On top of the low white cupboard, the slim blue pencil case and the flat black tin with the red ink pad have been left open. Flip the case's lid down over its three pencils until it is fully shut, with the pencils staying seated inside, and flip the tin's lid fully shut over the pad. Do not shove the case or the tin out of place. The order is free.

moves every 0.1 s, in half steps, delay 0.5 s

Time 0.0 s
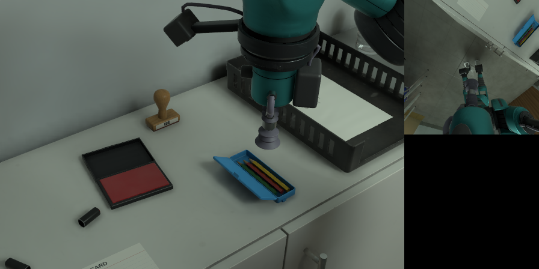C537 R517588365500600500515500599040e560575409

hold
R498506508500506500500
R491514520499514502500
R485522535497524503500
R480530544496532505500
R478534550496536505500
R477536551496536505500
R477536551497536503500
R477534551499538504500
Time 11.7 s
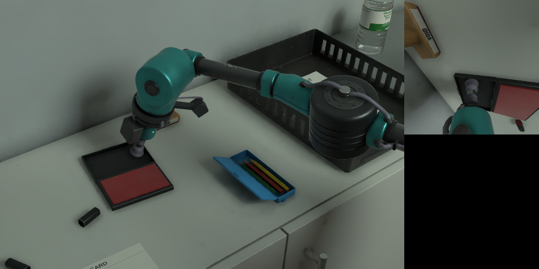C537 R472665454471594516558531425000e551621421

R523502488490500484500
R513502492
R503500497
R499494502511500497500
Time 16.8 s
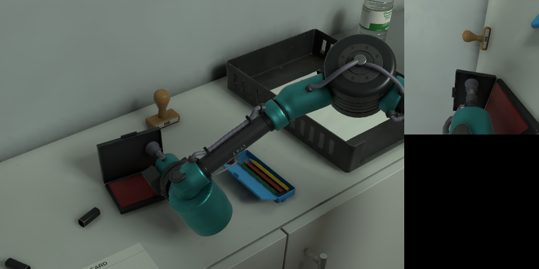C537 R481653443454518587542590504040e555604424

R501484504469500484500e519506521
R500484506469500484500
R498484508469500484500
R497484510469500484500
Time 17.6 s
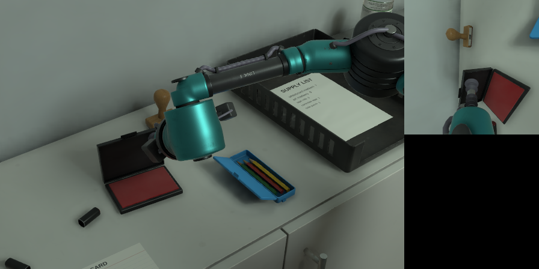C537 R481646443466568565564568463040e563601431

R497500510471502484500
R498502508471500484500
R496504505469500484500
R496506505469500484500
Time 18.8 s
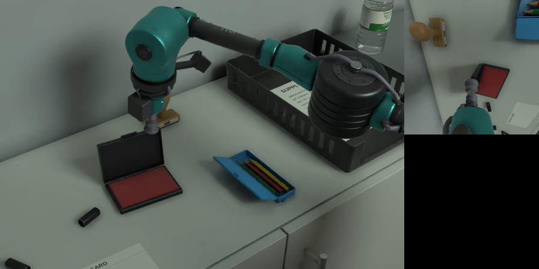C537 R480646446491598515577516438040e550609418

R516506469482500490500
R519512468480500489500
R517518468480500489500
R517526468
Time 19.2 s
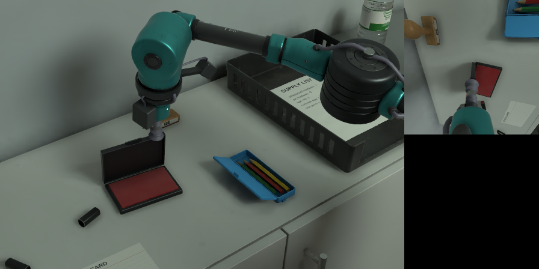C537 R483646441491598515577516438040e556607425

R516532469496500499500
R515538473
R510540482
R494522504
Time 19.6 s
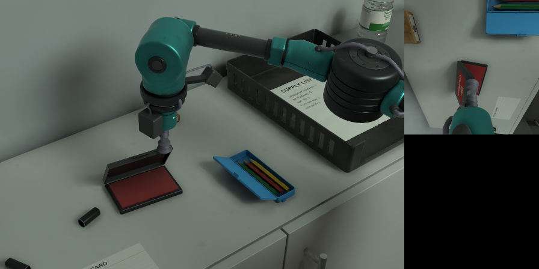C537 R486648434499600502578502437040e556609427

R483506526
R488514519
R497532503
R501534498
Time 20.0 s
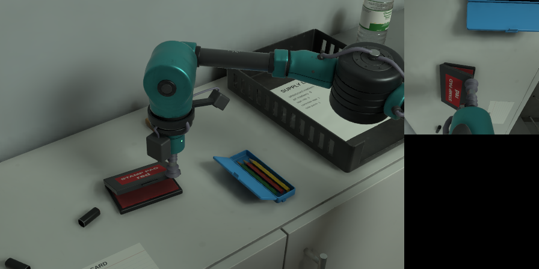C537 R489657429500600500578501437040e560613431

R501528498500500500460
R500524500
R500524500
R499526502
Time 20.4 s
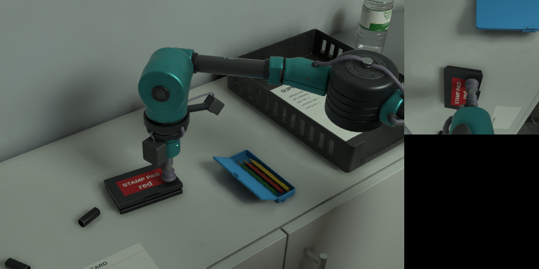C537 R487661432500600500578500437040e557615429

R501528503
hold
hold
R501508503
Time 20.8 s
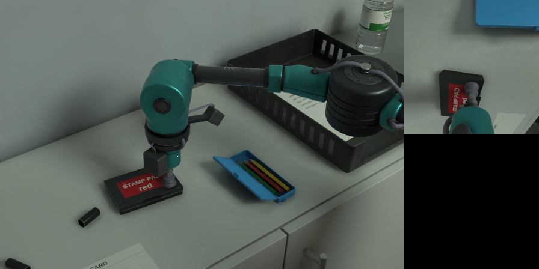C537 R487663431499600500578501437000e557617429

R499492504
R491488508
R484486512
R481492513
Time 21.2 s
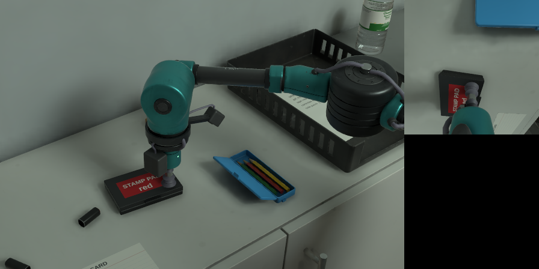C537 R487664431498600500578501437000e558617429

R484498512500500500530
R490500505
hold
hold
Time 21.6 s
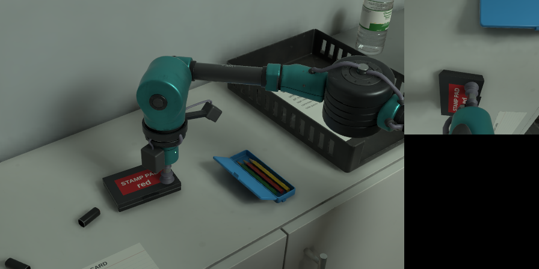C537 R485662433500600500578500437000e555616426

R499500502
hold
hold
hold
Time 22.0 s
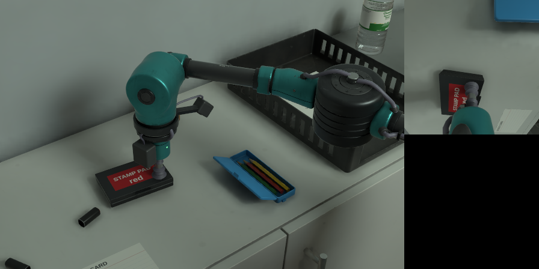C537 R483661434500600500578500437040e552616422

R503482499498494506500
R509464499497486510500
R523452499498480514500
R539446498496474518500
R552450496494472519500
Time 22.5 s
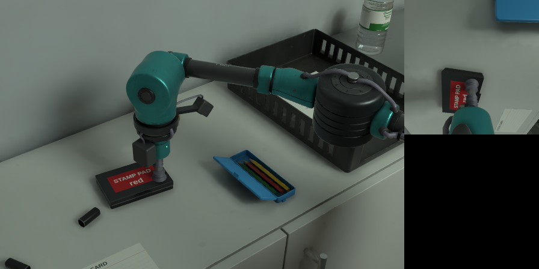C537 R483661435500600500578500438040e552616422

R561460492494472519500e587488562
R568472491494472519500
R573482490494472519500
R573490490494470517500
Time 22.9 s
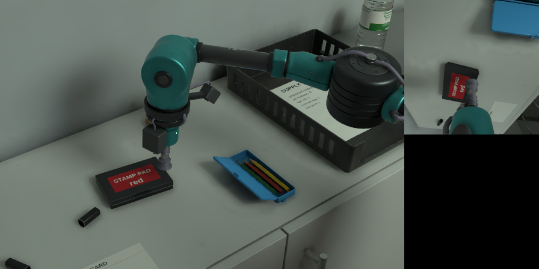C537 R488652434490599497586508449040e563612433

R573494490494470517500
R573502488494472519500
R574510486494472519500
R566524484494472517500
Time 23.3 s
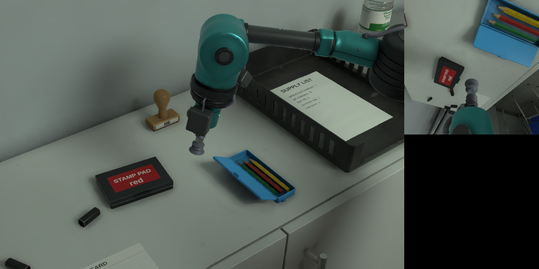C537 R505644432474596489593521471040e582611445

R556534482494472517500
R533538483495476515500
R511534487497484510500
R500520494499492504500
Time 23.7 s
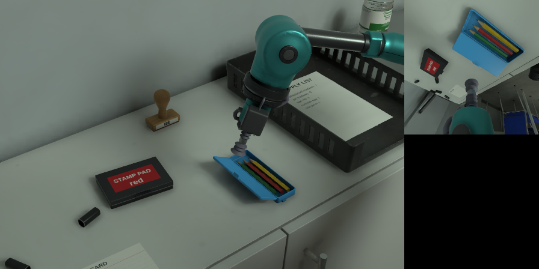C537 R519645429465592480594533488040e603616451

R499506497
hold
hold
hold
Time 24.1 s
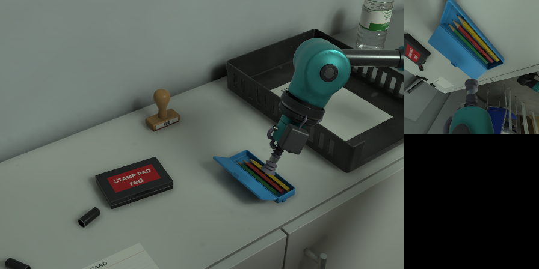C537 R527652426459587471590543503040e614619452

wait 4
Re500506500
hold
hold
Re503498499
Re503498499
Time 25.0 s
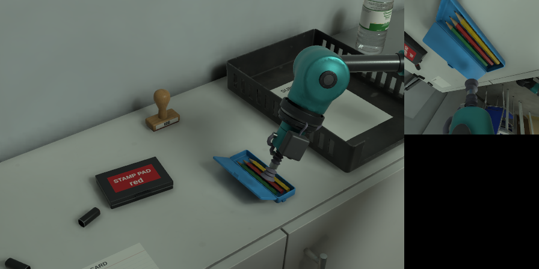C537 R527653426459586470590543503040e614619452

Re503500499
Re503500499
Re503500499
Re503500499
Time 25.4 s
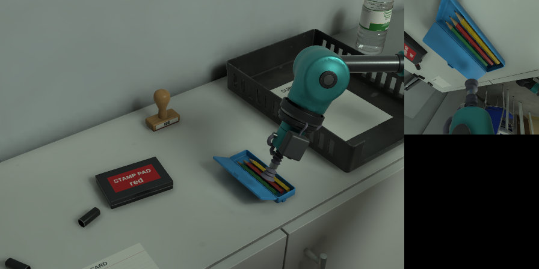C537 R527653425459586470590543503040e614620452

Re503502499
Re503502499
Re503500499
Re503500499
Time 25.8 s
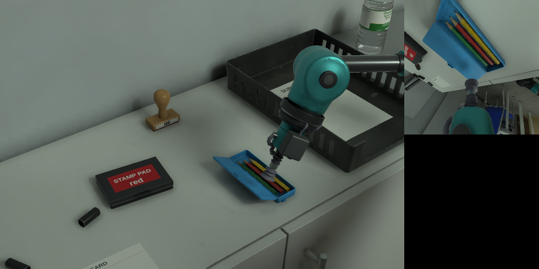C537 R527653426459586470590544503040e614619452

Re503502499
Re503502499
Re503500499
Re503500499
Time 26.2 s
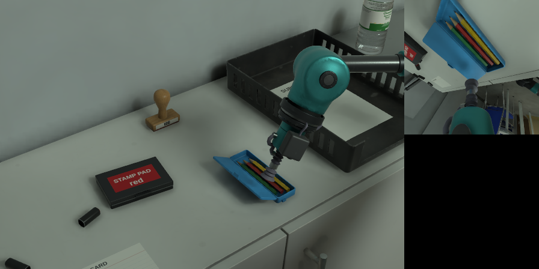C537 R527653426459586470590544503040e614620452

Re503500499
Re503500499
Re503500499
Re503502499
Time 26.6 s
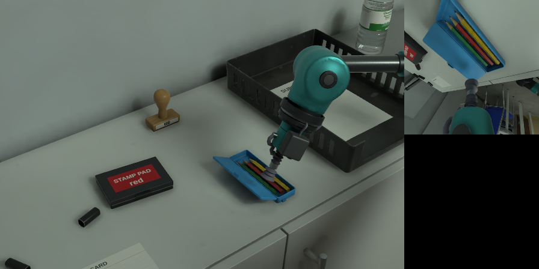C537 R527653425459586470590544503040e614620452

Re503502499
hold
hold
hold
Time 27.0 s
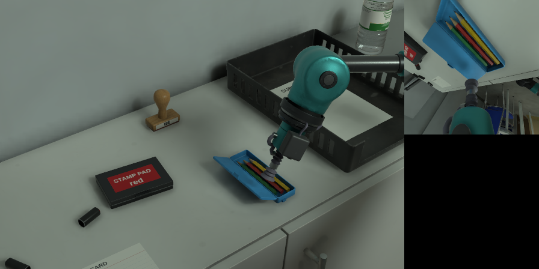C537 R527653426459586470590544503040e614620452

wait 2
R499498497502498501500
R496498494
R494496494502496501500
R494496492503496499500
R494496492503496499500
R495496490502496501500
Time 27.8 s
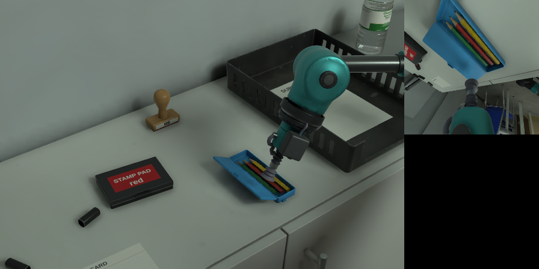C537 R527653425459586470590544504040e614620452

R495498490502496501500
R494498492502496501500
R496498494500498500500
hold
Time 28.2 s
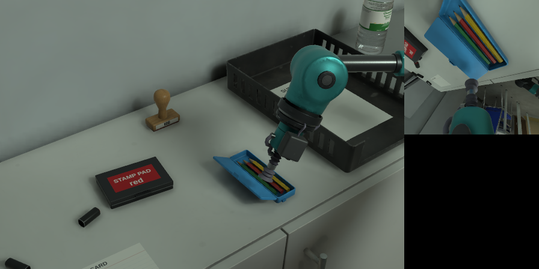C537 R525652424460587471590543507040e611620452

R500502500497500501500
R503504503497502501500
R504504506498504499500
R506502508498504499500
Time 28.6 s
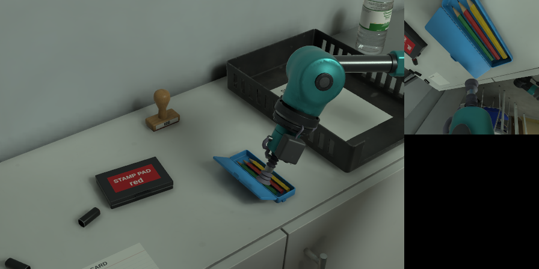C537 R524652422461587471589543510040e610620452

R506502513498504499500
R506504513498504499500
R507504511498504499500
R506502508500504500500e511504499
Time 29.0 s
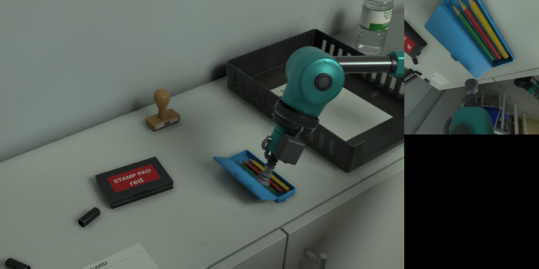C537 R525652422460587470590544508040e611620452

R504500506e507504498
R501500503500502500500e504502499
Re503500499
Re501500498
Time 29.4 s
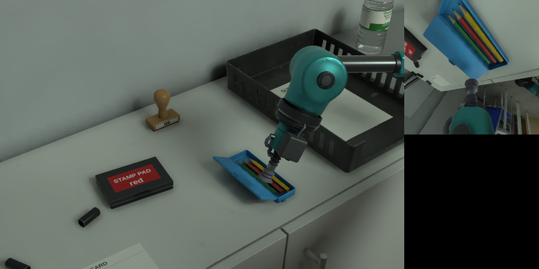C537 R526653425460587470590543505040e613620452

Re501500498
hold
hold
hold
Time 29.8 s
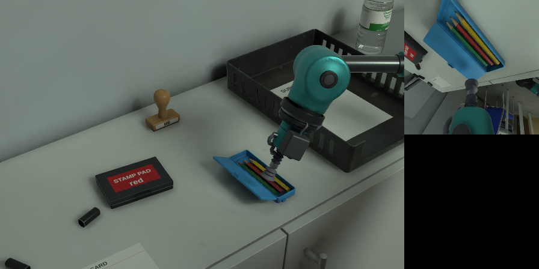C537 R527653426459586471590544503040e614621452

hold
hold
R500502500e502490501
Re503482499
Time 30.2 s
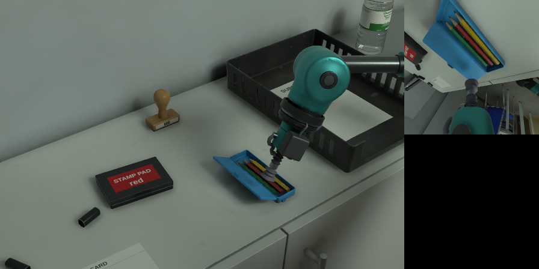C537 R527653426459587471590544503040e614620452

Re503480499
Re500480500
Re500476500
Re501472498
Re500470500
R500502500e500470500
Re498470499
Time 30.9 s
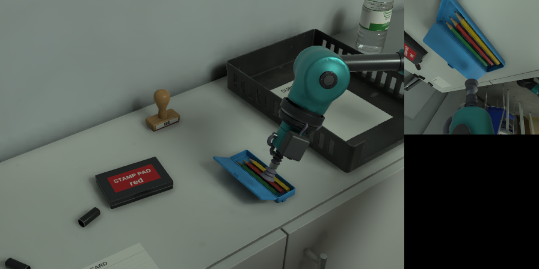C537 R527653426459587471590543503040e614616452

Re498470499
Re498470499
Re496472499
Re496472499
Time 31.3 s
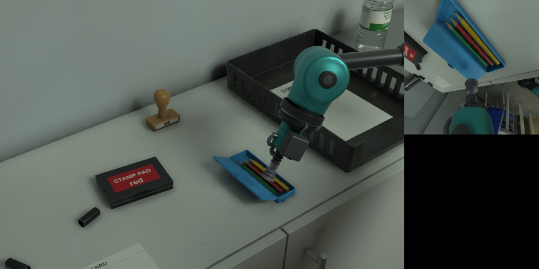C537 R527653426459586471590544503040e614610452

Re496472499
Re496472499
Re494474498
Re494474498
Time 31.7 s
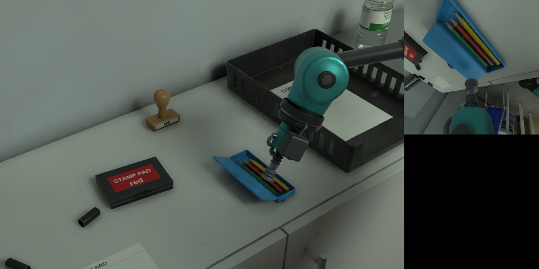C537 R527653426459586471590544503040e613603451

Re494474498
R501498498e495476496
Re493470496
Re493474496
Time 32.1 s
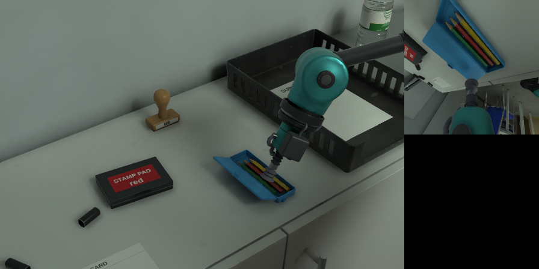C537 R527653426459586471590544503040e612597451

R500500500
hold
hold
hold
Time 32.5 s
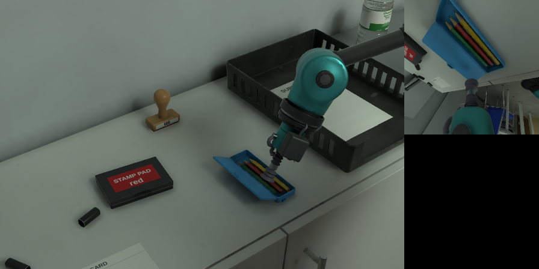C537 R527653425459586471590543503040e611591450

hold
hold
hold
hold
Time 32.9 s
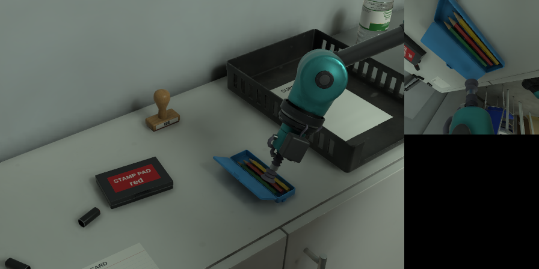C537 R527653425459587471590543503040e610590450

Re503508499
Re507516498
hold
Re507518498
hold
Re505520497
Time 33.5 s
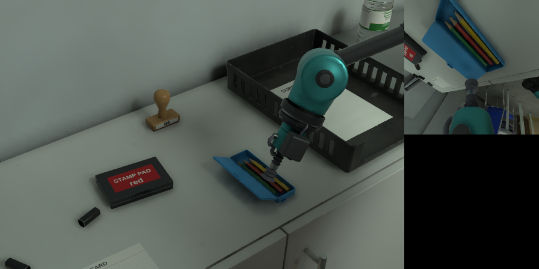C537 R527653425459587471590544503040e611591450

Re508524496
Re508522496
Re506522496
Re504524495
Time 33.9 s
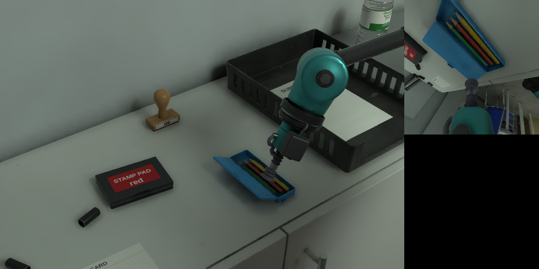C537 R527653425460587471590543503040e612594450

Re506528494
Re504526493
hold
hold
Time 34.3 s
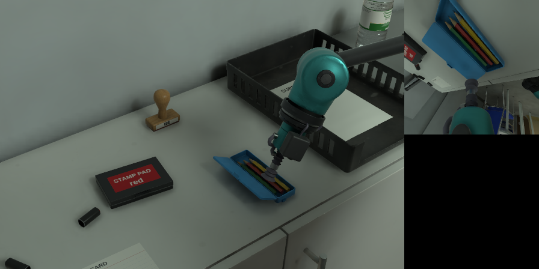C537 R527653425459587471590543503040e613599449

hold
R492514498499498502460
R485526493
R486526491
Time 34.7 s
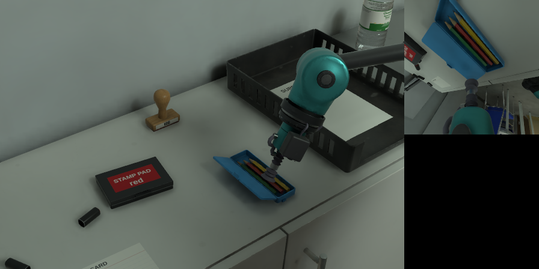C537 R527653425459587471590543503040e614604448

R491518495
R495512496
hold
R496500501497506501500
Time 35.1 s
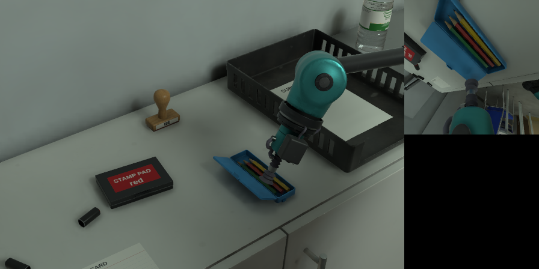C537 R525656425459586470590544504000e613606447

R493496502496514505500
R489494503495522509500
R486494504494528513500
R487496506493532517500
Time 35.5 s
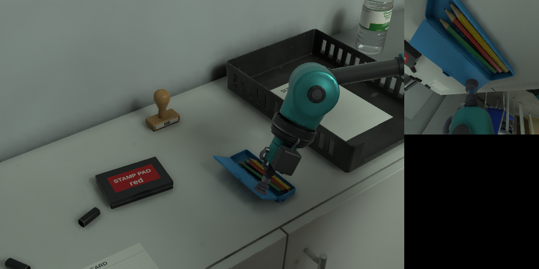C537 R524659424459586470590544504000e611609446

R487496508493532517500
R487496508494530517500
R487496508496530520500
R491498510498530520500
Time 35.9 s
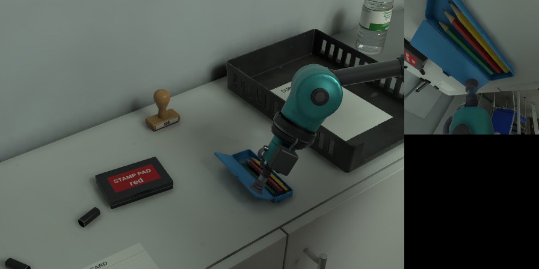C537 R521658425447581475585551485000e613608446

R493496508497528522500
R493496508497526522500
R493496508499526523500
R494496506500526525500
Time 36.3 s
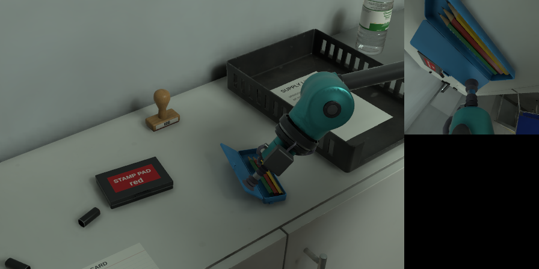C537 R518657426432572486571560464000e616607447

R494496506500524527500
R496496507502524528500e532572466
R498496508505522529500e539594450
R499496508507520532500e541602431
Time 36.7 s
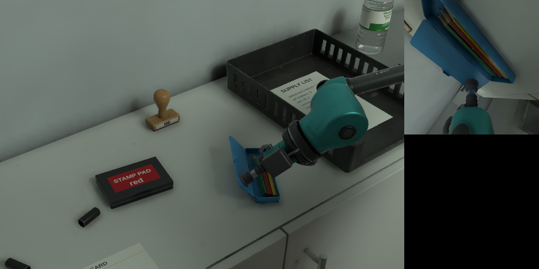C537 R517656428419558500551571451000e618607447

R500496506507518532500e538614403
R503498505507516532500
R505502504509514532500
R506500502509510530500
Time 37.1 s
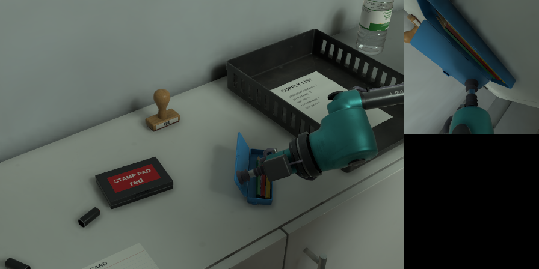C537 R516655429410542512529579446000e624621440

R506502500510508528500
R503502499508504521500
R503502499505500512530
R501502498500500506500
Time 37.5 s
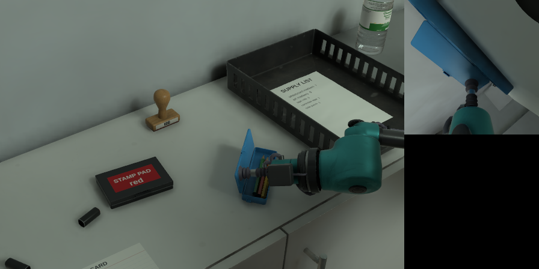C537 R517655430405519525503585448000e631643419

R501502498499500502500
hold
hold
hold
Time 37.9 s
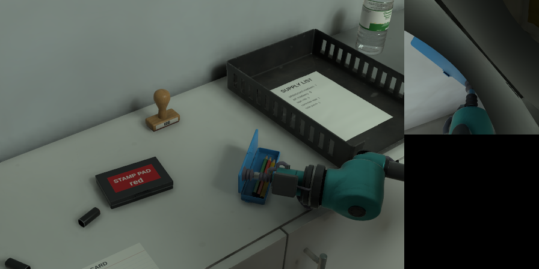C537 R518655430404502529487587452000e632649409

R504498499498500493500
R509498497495500484500e509500499
R511498497492500474500e506502494
R511496497490500467500e502500501
R510492501488500465500e494496513
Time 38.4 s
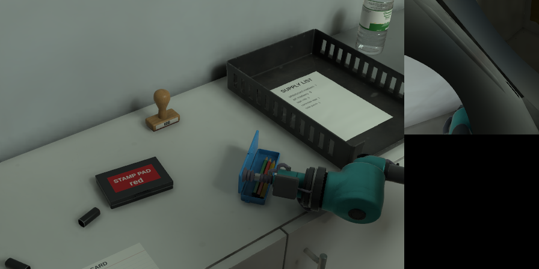C537 R518655430404501529487587452040e632649408

R508492507488500465500e487492521
R507490511489500463500e478486531
R503488516489500463500e471482539
R502488520488502465500
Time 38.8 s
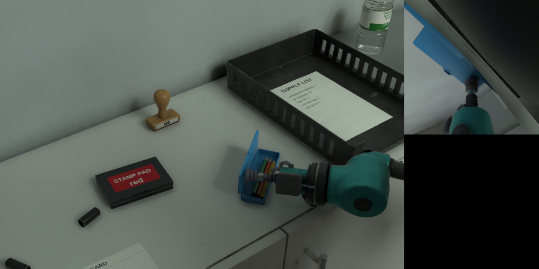C537 R520655430406517529500585448040e633649408

R501488521488502465500
R499490523489500463500
R497490522489500463500
R497492522489500463500
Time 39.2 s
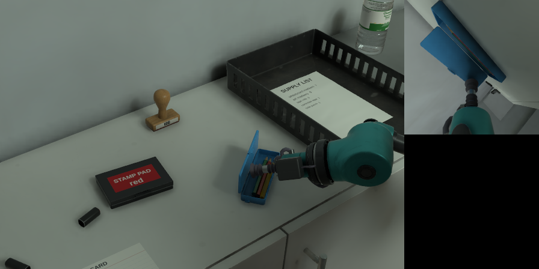C537 R521653431414544526522578441040e629646415

R498494520489500463500
R496496518488500465500
R493498515486500464500
R494502511488500465500
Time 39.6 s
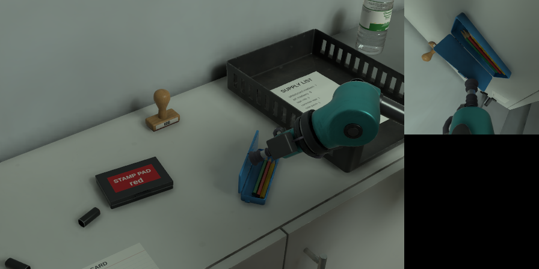C537 R521650437432571521544562434040e619640424

R494504506488500465500
R495506503488500465500e448460517
R497508501490500467500e458454520
R499508502494500479500e477470514
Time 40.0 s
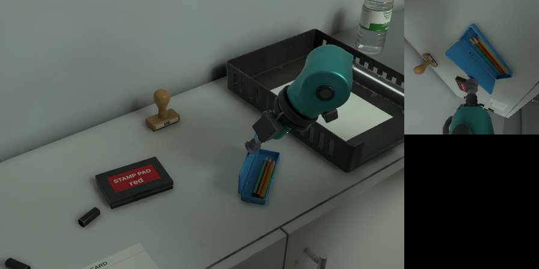C537 R520649441455588514558541430040e607633430

R502508501e495486509
R505506497
R509502497500500500500
R516502495497500495500
